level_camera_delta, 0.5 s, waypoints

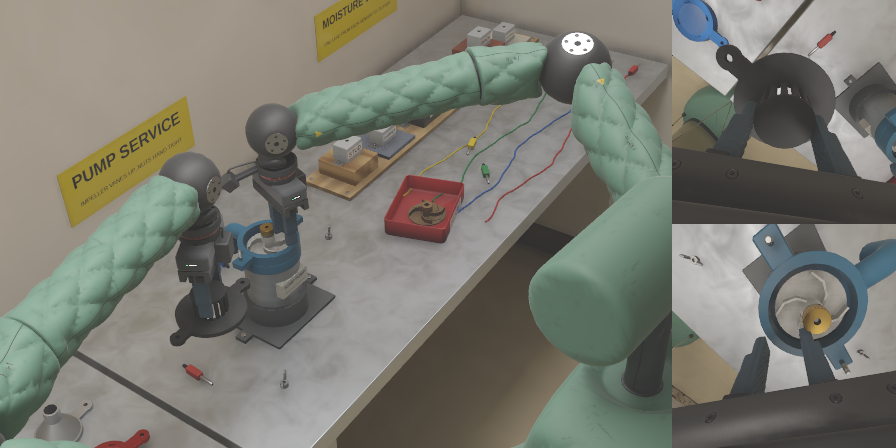R -153 1002 1309, 0 100 1, -54 -1 84, 32. L -251 942 1081, 0 100 0, 11 0 99, 55. Camera 1199, -4 60 80, 100 6 0

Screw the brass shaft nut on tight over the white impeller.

R469501483499499500501 L499500500500500500490
